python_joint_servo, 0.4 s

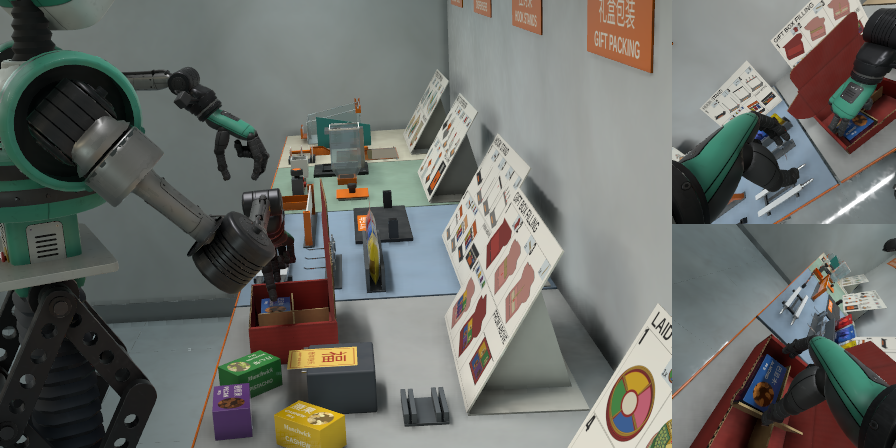R joints 41 15 -70 90 40 -55 -4, 407 115 95, 9 -3 -100, 36 93 1, 96, tips 15 -9 124, 23 102 125, 6 102 125, -10 39 63, -22 41 56. L joints 31 87 -33 123 83 -52 6, 417 281 293, -1 -1 -100, -87 50 0, 45, tips 15 -17 125, 24 -77 126, 7 -77 126, -10 -41 66, -21 -39 59. Torso joints 406. Base. Camera -198 -1546 697, 40 88 -26, 90 -43 -6
right.servo_j([0.720, 0.269, -1.222, 1.579, 0.700, -0.953, -0.078])
right.gripper.move(0.096)
right.move_thumb(0.015, -0.009, 0.124)
right.move_index(0.023, 0.102, 0.125)
right.move_middle(0.006, 0.102, 0.125)
right.move_ring(-0.010, 0.039, 0.063)
right.move_little(-0.022, 0.041, 0.056)
left.servo_j([0.533, 1.517, -0.576, 2.155, 1.445, -0.911, 0.111])
left.gripper.move(0.045)
left.move_thumb(0.015, -0.017, 0.125)
left.move_index(0.024, -0.077, 0.126)
left.move_middle(0.007, -0.077, 0.126)
left.move_ring(-0.010, -0.041, 0.066)
left.move_little(-0.021, -0.039, 0.059)
torso.move(0.406)
base.move(0.000, 0.000, 0.000)

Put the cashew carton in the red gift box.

right.servo_j([0.730, 0.273, -1.214, 1.598, 0.708, -0.975, -0.073])
right.move_thumb(0.015, -0.008, 0.124)
right.move_ring(-0.010, 0.040, 0.066)
right.move_little(-0.021, 0.040, 0.059)
left.gripper.move(0.044)
left.move_ring(-0.010, -0.040, 0.065)
